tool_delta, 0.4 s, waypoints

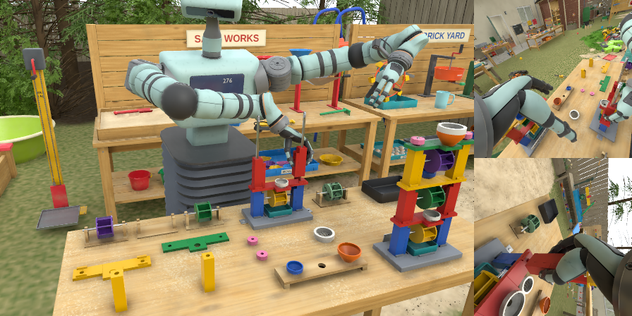R 193 417 1029, 12 89 -43, 96 0 27, 28, tips 13 19 105, 19 59 105, 5 59 105. L 373 213 999, -49 87 10, 21 0 98, 81, tips 13 10 103, 18 -89 104, 3 -90 105. Base. Camera 594, 0 37 93, 100 -1 0

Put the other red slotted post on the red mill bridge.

R509501517499500498486t503527491i498483495m499490497 L500500500 B500500500
